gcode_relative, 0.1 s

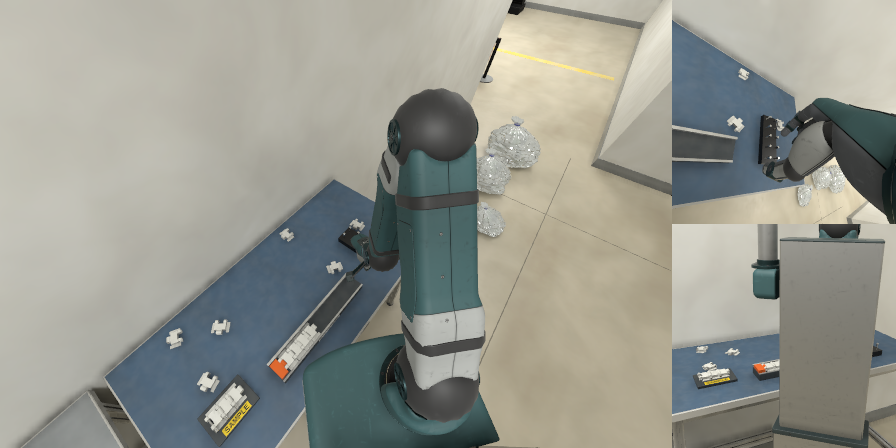R 439 -8 1166, 3 -14 -99, 99 15 0, 33, tips 15 14 124, 15 79 126, 7 44 74. Base. Camera 14 159 1924, 60 -12 -79, -19 -98 0

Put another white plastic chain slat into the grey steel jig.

G91 G1 X0.0 Y0.0 Z-2.5 A0.0 B0.0 C0.0 S33.0
